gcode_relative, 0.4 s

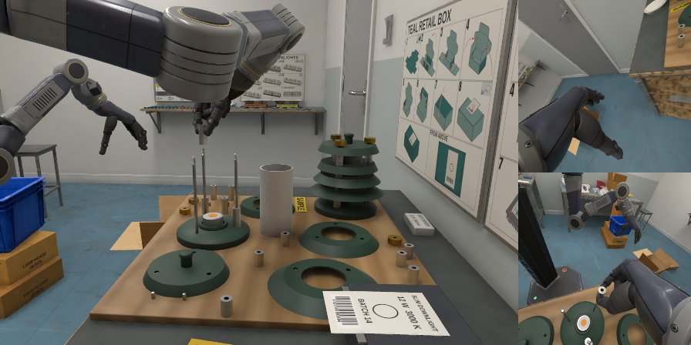R 452 -148 219, -40 -5 -91, -14 99 0, 3, tips 15 33 124, 16 58 125, 6 45 62, -10 42 56, -22 42 51. L 435 273 119, 0 0 -100, -100 0 0, 96, tips 15 12 123, 21 -106 124, 4 -106 125, -13 -107 122, -28 -104 102. Base. Camera 67 -813 321, 60 76 -25, 79 -62 0

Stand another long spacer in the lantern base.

T1 G91 G1 X-0.6 Y0.8 Z-7.0 A0.0 B0.0 C0.0 S0.0
